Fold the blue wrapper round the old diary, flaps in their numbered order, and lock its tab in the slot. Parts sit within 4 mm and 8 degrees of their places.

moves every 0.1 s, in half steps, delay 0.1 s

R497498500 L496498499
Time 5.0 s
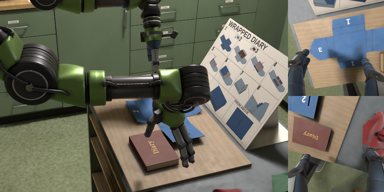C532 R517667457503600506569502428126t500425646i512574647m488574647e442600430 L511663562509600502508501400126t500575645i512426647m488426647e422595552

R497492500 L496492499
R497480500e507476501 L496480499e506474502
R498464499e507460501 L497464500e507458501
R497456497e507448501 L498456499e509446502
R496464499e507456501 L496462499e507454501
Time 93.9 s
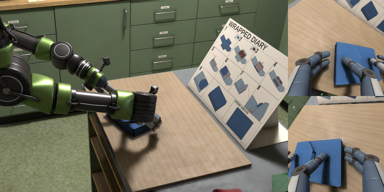C532 R505686514531577556570521432042t500470645i512529647m488529646e421617453 L479685544563576518557471423029t500523645i512477646m488477646e355615560

L497500503
hold
hold
Lt500500501
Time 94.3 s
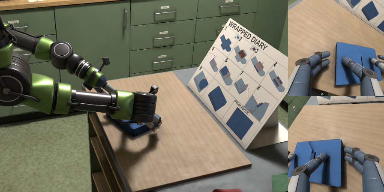C532 R505686514531577556570521432042t500470645i512529647m488529646e421617453 L479685544563576518557471423029t500523645i512477646m488477646e355615560

L498500499
Lt500501500
Lt500501500
L500500497
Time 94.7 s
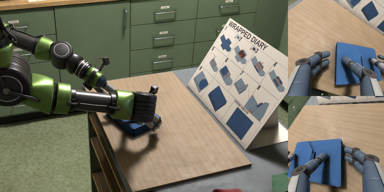C532 R505686514531577556570521432042t500470645i512529647m488529646e421617453 L479685544563576518557471423030t500524646i512477646m488477646e355615560

L501500496
L502500494
Rt500502501 L504500493
L504500493
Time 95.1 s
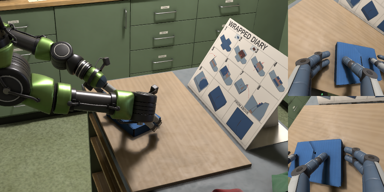C532 R505686514531577556570521432042t500470645i512529647m488529646e421617453 L479685544563576518557471423030t500524646i512477646m488477646e355615560

L505502494
Rt500502500
hold
hold
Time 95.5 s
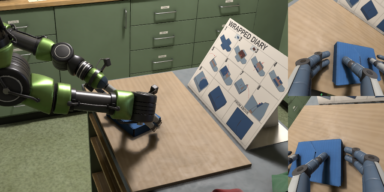C532 R505685514531577556570521432042t500470646i512529647m488529646e421617453 L480685543563576518557471423030t500524646i512477646m488477646e356615560

R501482493t500497500i500505500m500504500 L495478503t500506500i500495500m500495500
R502458483t500487500i500513500m500513500 L485454505t500516499i500486500m500486500
R504434461t500481499i500516500m500516500 L464430511t500523499i500479500m500479500
R501422440t500486499 L439422513t500517500i500482500
R498422422t500494500 L420422516t500508500i500489500
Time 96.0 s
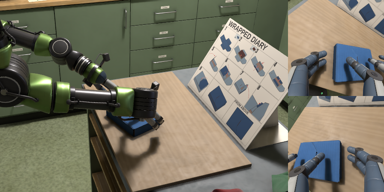C532 R506680512531577555570521432063t500459646i512539647m488539647e419617452 L478679544563576518557471423056t500538645i512465647m488465647e352614561

R497424418t500499500 L418426516
R498440429 L430442514m500498500
R499458449 L451458511
R501478472 L474478506
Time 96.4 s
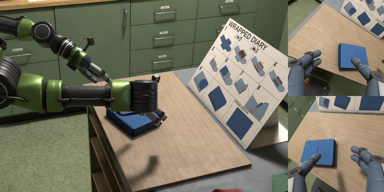C532 R505668499531577555570520432075t500453646i512545647m488545646e415618450 L465667546563576518557471423074t500546645i512455647m488455646e337609562

hold
hold
hold
hold
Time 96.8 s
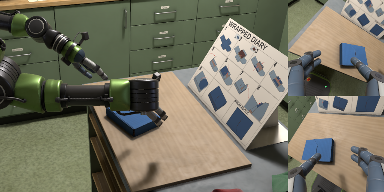C532 R506665496531577555570520432075t500453646i512545647m488545646e415618450 L462664547563576518557471423074t500546645i512455647m488455646e334607562

hold
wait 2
L496498499
hold
hold
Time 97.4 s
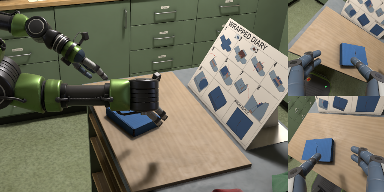C532 R506665496531577555570520432075t500453646i512545647m488545646e415618450 L462664547563576518557472423074t500546645i512455647m488455646e334607563

hold
hold
hold
hold
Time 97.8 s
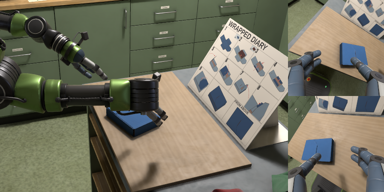C532 R506665496531577555570520432075t500453646i512545647m488545646e415618450 L462664547563576518557471423074t500546645i512455647m488455646e333607563

hold
hold
hold
hold
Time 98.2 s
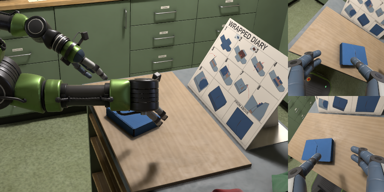C532 R506665496531577555570520432075t500453646i512545647m488545646e415618450 L462664547563576518557472423074t500546645i512455647m488455646e333607563

done
